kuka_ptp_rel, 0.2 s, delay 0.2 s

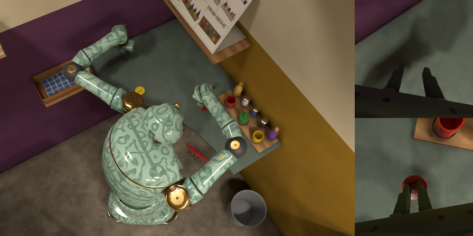R joints 124 -6 -93 87 -115 97 37, 472 135 87, 22 11 -97, 47 -88 0, 15. L joints 91 131 -70 117 123 -97 -114, 252 626 82, 16 19 -97, 75 -67 -1, 37. Torso joints 180. Base. Camera -15 -384 1451, 22 34 -91, 88 -47 3

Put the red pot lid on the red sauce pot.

R: PTP_REL {A1 0.02, A2 0.63, A3 -0.89, A4 -5.87, A5 1.31, A6 -0.15, A7 -6.59}
R: GRIP(0.4)
